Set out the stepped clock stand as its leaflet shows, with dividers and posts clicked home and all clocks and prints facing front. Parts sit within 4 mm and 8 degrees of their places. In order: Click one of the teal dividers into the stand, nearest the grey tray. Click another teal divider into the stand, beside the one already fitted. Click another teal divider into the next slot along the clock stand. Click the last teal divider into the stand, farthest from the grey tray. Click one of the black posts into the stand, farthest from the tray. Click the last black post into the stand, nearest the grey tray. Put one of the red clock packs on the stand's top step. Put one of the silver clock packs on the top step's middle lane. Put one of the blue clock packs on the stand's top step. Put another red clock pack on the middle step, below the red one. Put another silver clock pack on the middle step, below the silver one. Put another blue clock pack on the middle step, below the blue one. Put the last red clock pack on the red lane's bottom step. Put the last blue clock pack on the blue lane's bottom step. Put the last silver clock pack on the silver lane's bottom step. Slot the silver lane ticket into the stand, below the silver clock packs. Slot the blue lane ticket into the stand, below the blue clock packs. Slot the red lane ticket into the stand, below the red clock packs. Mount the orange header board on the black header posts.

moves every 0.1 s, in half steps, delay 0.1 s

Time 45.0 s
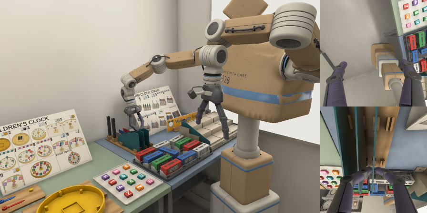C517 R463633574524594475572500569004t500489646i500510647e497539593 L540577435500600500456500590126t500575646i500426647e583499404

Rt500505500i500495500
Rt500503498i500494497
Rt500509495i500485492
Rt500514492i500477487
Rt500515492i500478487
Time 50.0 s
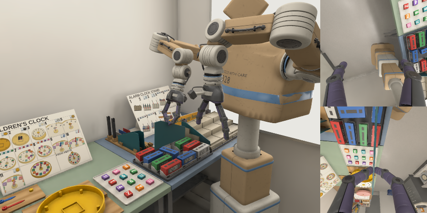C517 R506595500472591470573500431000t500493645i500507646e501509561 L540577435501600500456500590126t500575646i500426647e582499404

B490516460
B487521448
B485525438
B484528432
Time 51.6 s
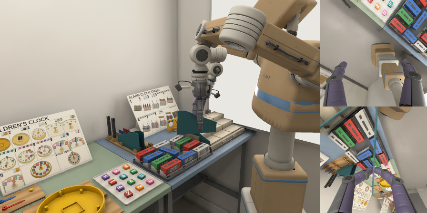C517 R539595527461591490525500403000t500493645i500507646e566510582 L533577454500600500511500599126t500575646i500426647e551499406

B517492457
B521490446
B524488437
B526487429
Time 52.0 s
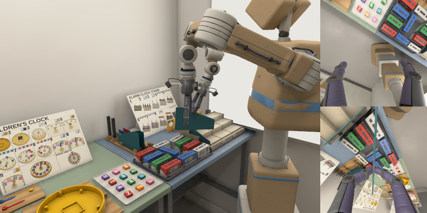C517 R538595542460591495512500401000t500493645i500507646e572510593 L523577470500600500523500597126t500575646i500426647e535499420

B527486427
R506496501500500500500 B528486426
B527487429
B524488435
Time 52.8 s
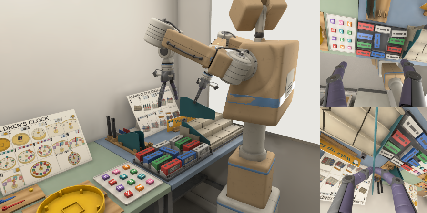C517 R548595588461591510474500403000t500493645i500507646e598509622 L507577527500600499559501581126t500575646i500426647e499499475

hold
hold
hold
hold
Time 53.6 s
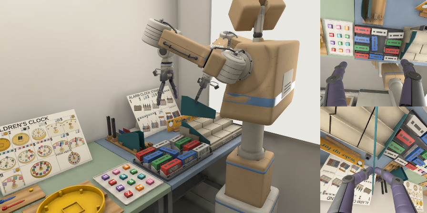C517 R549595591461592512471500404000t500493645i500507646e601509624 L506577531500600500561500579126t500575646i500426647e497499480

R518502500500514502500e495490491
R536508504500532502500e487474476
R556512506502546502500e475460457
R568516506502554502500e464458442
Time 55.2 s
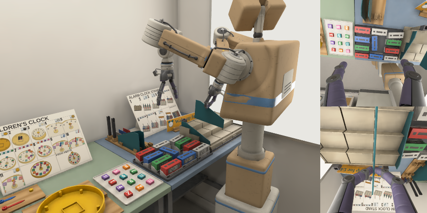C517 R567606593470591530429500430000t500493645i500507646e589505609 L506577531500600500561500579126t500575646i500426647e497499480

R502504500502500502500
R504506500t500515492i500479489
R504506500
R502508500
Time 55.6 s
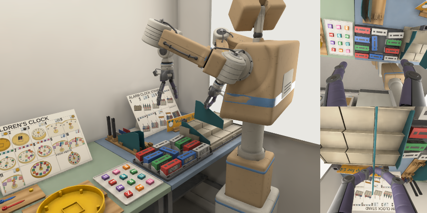C517 R567607594469590530429500430000t500493645i500507646e588506608 L506577531500600500561500579126t500575646i500426647e497499480

R502508500500500502500
R504506498
R504506498
R502508498
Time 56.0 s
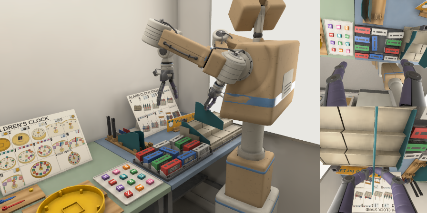C517 R567610594469590530429499430000t500493645i500507646e587509608 L506577531500600500561500579126t500575646i500426647e497499480

R502508498
R504506498
R502506498
R502504498
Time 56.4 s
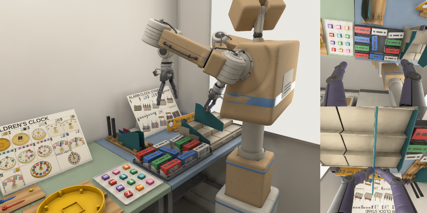C517 R567612594469590530429499430000t500493645i500507646e587511608 L506577531500600500561500579126t500575646i500426647e497499480

hold
R504498498
hold
hold
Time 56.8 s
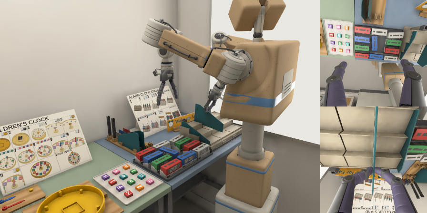C517 R567613594469590530429499430000t500493645i500507646e586512608 L506577531500600500561500579126t500575646i500426647e497499480

hold
hold
hold
R504498498
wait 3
R500510502t500523487i500468480
R495526506t500528481i500461471
R495536507i500460471
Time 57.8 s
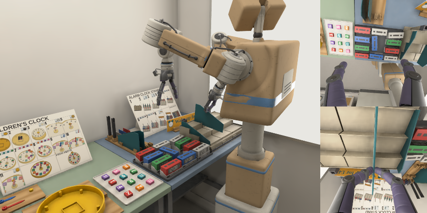C517 R567614594469590530429499430000t500493645i500507646e586513609 L506577531500600500561500579126t500575646i500426647e497499480

R500540504t500528481
R502544500i500460470
R502542498500500500500
R502534500496500496500
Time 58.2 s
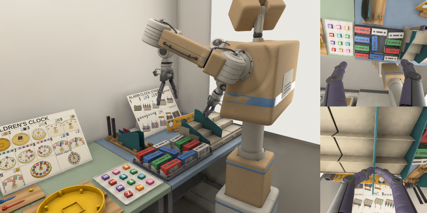C517 R566623595469590530429499430000t500494645i500507646e585522610 L506577531500600500561500579126t500575646i500426647e497499480

R498528504493500493500
R498524504493500493500e526526535 Le500502502
R500520504494500495500e522530533
R502516502496500498500e518524520
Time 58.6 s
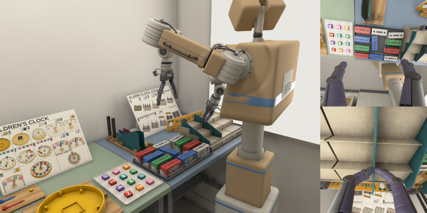C517 R565631596473593527429500430000t500494645i500507646e589530616 L506577531500600500561500579126t500575646i500426647e497499480

R502512498e513524514
R502510496e509524509
R504510498e509520511
R504514498
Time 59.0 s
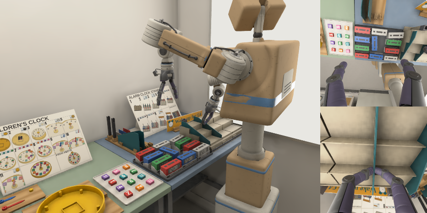C517 R565634596473593526429499430000t500494644i500507646e591533618 L506577531500600500561500579126t500575646i500426647e497499480

R504516496
R504516496
hold
hold
R504508496
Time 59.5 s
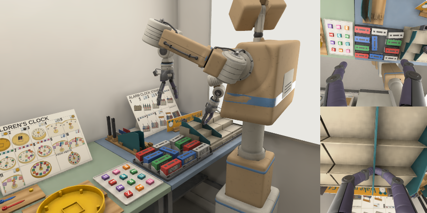C517 R565634597473593526429499430000t500494644i500507645e591535619 L506577531500600500561500579126t500575646i500426647e497499480

R504502496
R504496496
R504492496
R504492496
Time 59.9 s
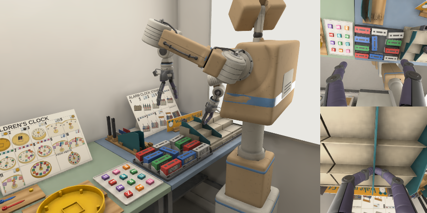C517 R565634596474593526429499430000t500494644i500507645e591534619 L506577531500600500561500579126t500575646i500426647e497499480

hold
hold
R504496496t500515493i500477488
Rt500500499i500499500
Rt500498500i500502500
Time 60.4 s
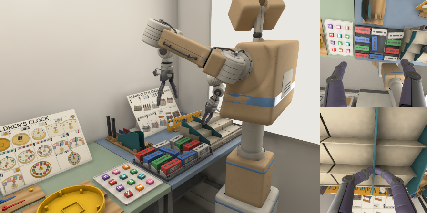C517 R565634596474593526429499430000t500493645i500507646e591534619 L506577531500600500561500579126t500575646i500426647e497499480

Rt500496500i500504500
R504498498t500496499i500504499
Rt500497500
Ri500503500
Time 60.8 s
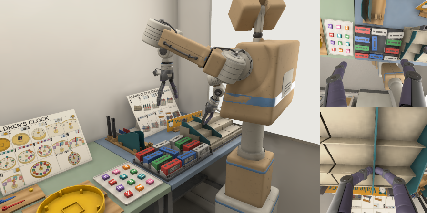C517 R565633596474593526429499430005t500489645i500511646e591534618 L506577531500600500561500579126t500575646i500426647e497499480

R502496498t500498501
R502484498t500498501i500502501
R502470498t500497501
R502458500
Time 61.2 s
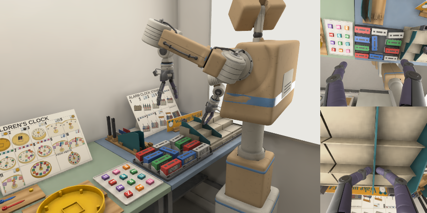C517 R565632596474593525429499430011t500486645i500514646e591532619 L506577531500600500561500579126t500575646i500426647e497499480

R500450500
R500448500
R502450500
R502456500e503454494
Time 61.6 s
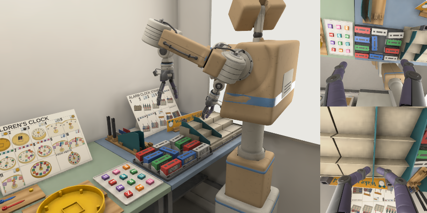C517 R565621596474593525429499430013t500485646i500514647e592523619 L506577531500600500561500579126t500575646i500426647e497499480

R502468500e501460492
R502482498
hold
hold
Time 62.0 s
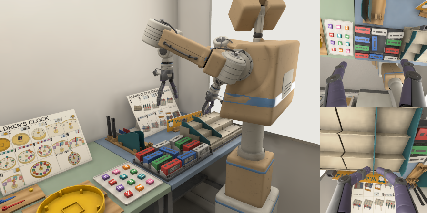C517 R565616597474593526429499430013t500485646i500514647e592518618 L506577531500600500561500579126t500575646i500426647e497499480

hold
hold
B500500504
B501500512
R502498498 B502500521
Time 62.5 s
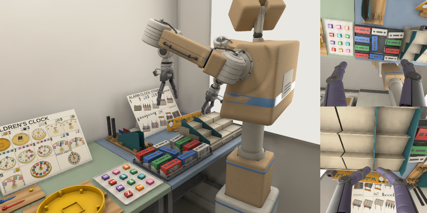C517 R564616596473593525429499429013t500485646i500514647e590518618 L506577530500600500560500580126t500575646i500426647e498499478

B502500530
B502501538
B503501546
B503501552
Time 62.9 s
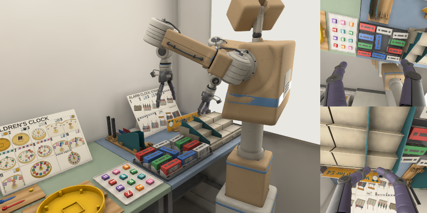C517 R555616592471593522437499422013t500485646i500514647e578518616 L504577521500600500552500585126t500575646i500426647e501499467

B504501560
B504501566
B505501571
B505501575
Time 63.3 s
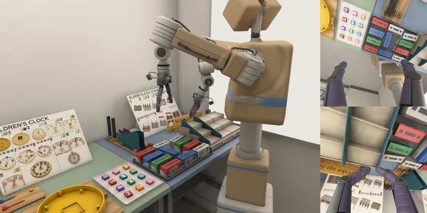C517 R541616583468593518450499413013t500485646i500514647e562518611 L502577505500600500538500593126t500575646i500426647e507499453

B505502578
B505502580
B505501582
B505501581
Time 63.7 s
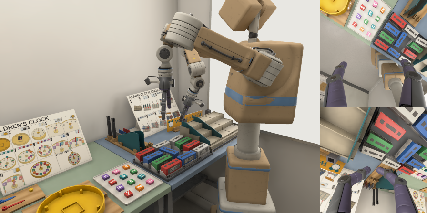C517 R522616564465593509474499403013t500485646i500514647e532518595 L505577478500600500512500599126t500575646i500426647e526499427

B505502582
B505502581
B505501577
B505501573
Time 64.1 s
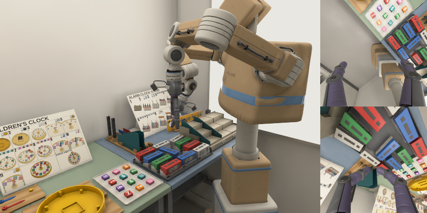C517 R509616543463593500499499400013t500485646i500514647e512518575 L514577455500600500487500599126t500575646i500426647e546499411

B504501568
B504501564
B504501557
B503501551
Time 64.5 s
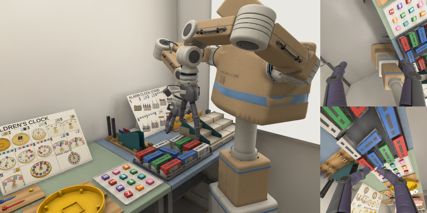C517 R503616524464593492519499402013t500485646i500514647e499518556 L525577438500600500468500595126t500575646i500426647e565499402

B502501543
B502501535
B502500527
B501500518
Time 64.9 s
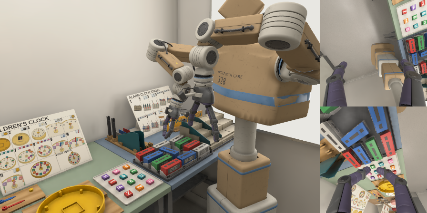C517 R502616512465593488530499405013t500485646i500514647e495518546 L533577430500600500457500590126t500575646i500426647e575499399

B501500510
hold
hold
hold
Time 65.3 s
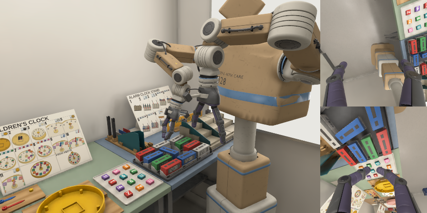C517 R501616508466593487533499406013t500485646i500514647e493518542 L535577428500600500454500589126t500575646i500426647e578499398

hold
R481498506500486500500
R456500515500468500500
R432502523499452498500
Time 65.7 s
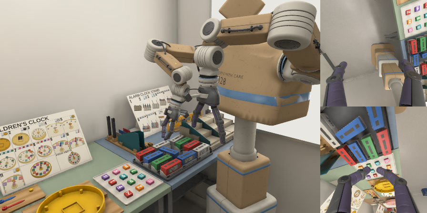C517 R498616509467593485540500408013t500485646i500514647e490518551 L536577427500600500454500589126t500575646i500426647e578499398

R419504529500442500500
R417502536500436500500
R425502542500434500500
R440500548498434501500
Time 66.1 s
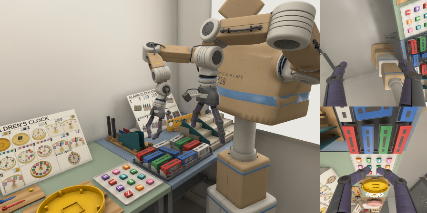C517 R481618515477594474574500433013t500485646i500514647e488522581 L535577428500600500454500589126t500575646i500426647e578499398

R454500558498434501500e522522596
R470502567500436500500e524526585
R480504578501434502500
R481504582501434502500
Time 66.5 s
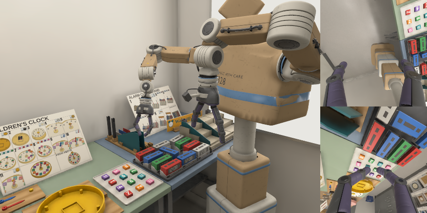C517 R473618527490593466596499470013t500485646i500514647e492526597 L535577428500600500454500589126t500575646i500426647e578499398

R477502584501434502500
R472502585503436501500e506506511
R467502589503436501500e499512496
R459504592502434499500e484514472
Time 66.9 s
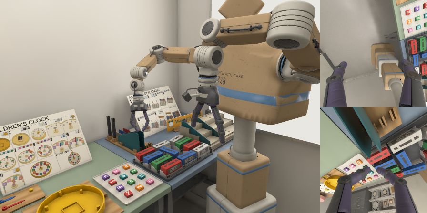C517 R466620548508594466597500524013t500485646i500514647e496527606 L535577428500600500454500589126t500575646i500426647e578499398

R457502586502436499500e471510446
R466500568503444501500e472510436
R476502548503454501500e473514431
R486508532503472501500e479520444
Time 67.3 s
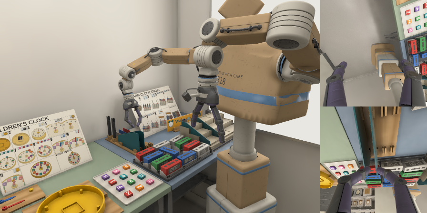C517 R458621565522593472578500563013t500485646i500514647e491530595 L535577428500600500454500589126t500575646i500426647e578499398

R490512520
R498508511
hold
hold
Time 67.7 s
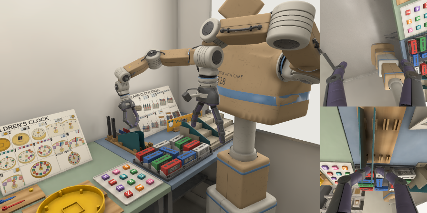C517 R456623570524594475572500569013t500485646i500514647e490532591 L535577428500600500454500589126t500575646i500426647e578499398

hold
hold
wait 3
R506496498
R507496496
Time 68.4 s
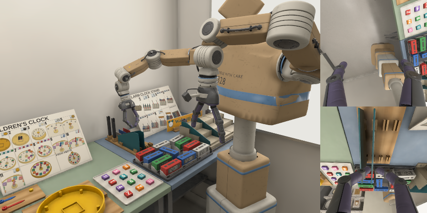C517 R456623569524594475572500569013t500485646i500514647e490532591 L535577428500600500454500589126t500575646i500426647e578499398

R507496496
hold
R506496498
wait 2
R504504499
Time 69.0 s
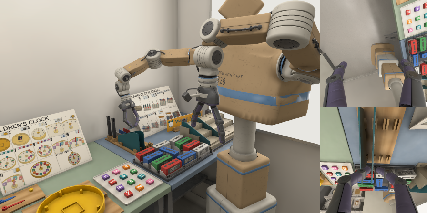C517 R456623569524594475572500569013t500485646i500514647e490532592 L535577428500600500454500589126t500575646i500426647e578499398

R501516497
R501522497
R502520499501498502500
R504518499
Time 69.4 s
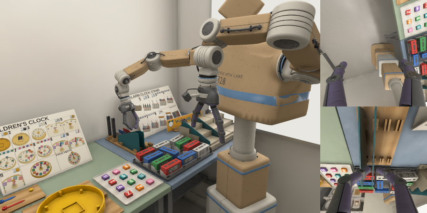C517 R455627569524594475572500569013t500485646i500514647e490534590 L535577428500600500454500589126t500575646i500426647e578499398

R506516500
R506516498
R504516499
R504508499
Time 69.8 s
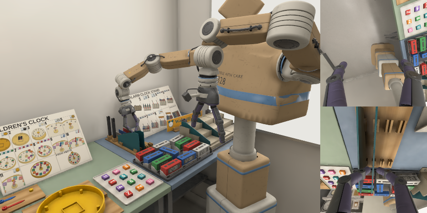C517 R455632568524594475572500570013t500485646i500514647e490537588 L535577428500600500454500589126t500575646i500426647e578499398

R504502501
hold
hold
Rt500502500i500498500
Rt500505500i500495500
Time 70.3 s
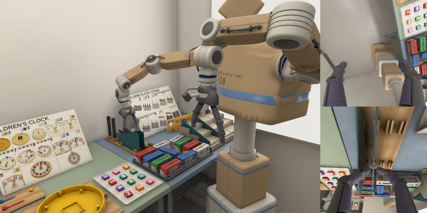C517 R455633569524594475572500570013t500485646i500514647e489539588 L535577428500600500454500589126t500575646i500426647e578499398

hold
Rt500505500i500495500
Rt500505500i500495500
Rt500505500i500495500
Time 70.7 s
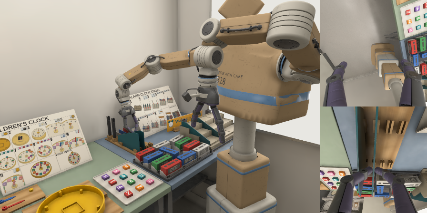C517 R455633569524594475572500570002t500491646i500509647e489539588 L535577428500600500454500589126t500575646i500426647e578499398

Rt500501500i500497499
R506496498t500506496i500488494
Rt500512493i500480489
Rt500516492i500477487
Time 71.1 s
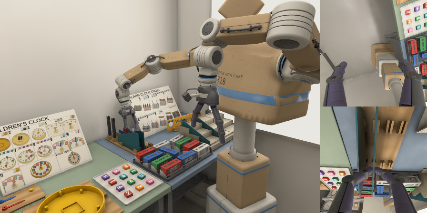C517 R455633569524594475572500570000t500491646i500508647e489538588 L535577428500600500454500589126t500575646i500426647e578499398

hold
hold
R506482498
R506466498
R504448501
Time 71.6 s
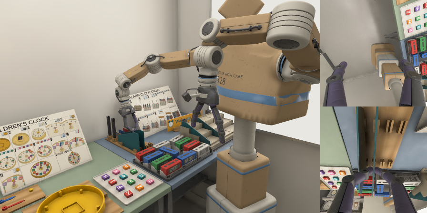C517 R455631569524594476572500570000t500492645i500507646e490538588 L535577428500600500454500589126t500575646i500426647e578499398

R504430501
R506410500
R508396497
R505392496
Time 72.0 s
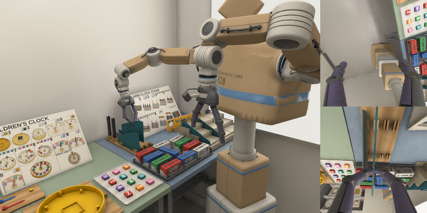C517 R455612569523594475572501570000t500493645i500507646e491525594 L535577428501600500454500589126t500575646i500426647e578499398

R503394495499506498500
R499420490499526496500
R496456487499548496500e511484521
R492478484499554498500e514500535
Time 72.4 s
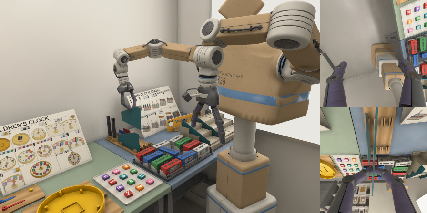C517 R454597567520594472581500559000t500493645i500507646e492518595 L535577428501600500454500589126t500575646i500426647e578499398

R493492485497548499500e513506532
R496496489497538499500e509508520
R499496490497526499500
R502496493498514501500
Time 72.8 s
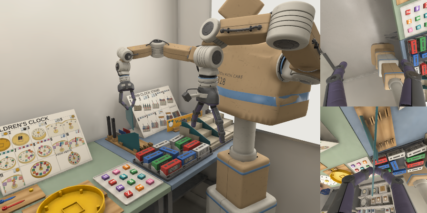C517 R451596565511593466595500530000t500493645i500507646e496518603 L535577428500600500454500589126t500575646i500426647e578499398

R503496497
R504496499500500500500
hold
hold
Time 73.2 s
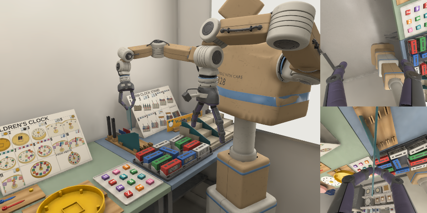C517 R451596564510593465597500526000t500493645i500507646e496519604 L535577428500600500454500589126t500575646i500426647e578499398

hold
B500502496
B500506488
B500510479
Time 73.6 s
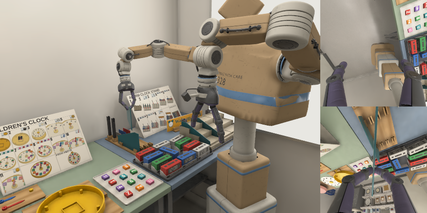C517 R452596566509593465597500525000t500493645i500507646e499519605 L534577428501600500456501590126t500575646i500426647e577499397

B499514471
B499518463
B500522455
B500525447
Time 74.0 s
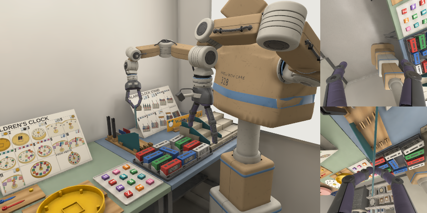C517 R463595574505593464599500514000t500493645i500507646e513518608 L529577429500600500466500594126t500575646i500426647e568499393

B500528440
B500531434
B501533430
B501536425
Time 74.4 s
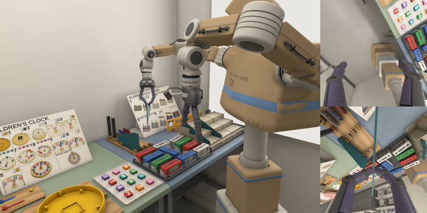C517 R483596587498593463600500495000t500493645i500507646e539519610 L520577431500600500485500599126t500575646i500426647e552499389

B500537422
B500538421
B501538420
B501539417
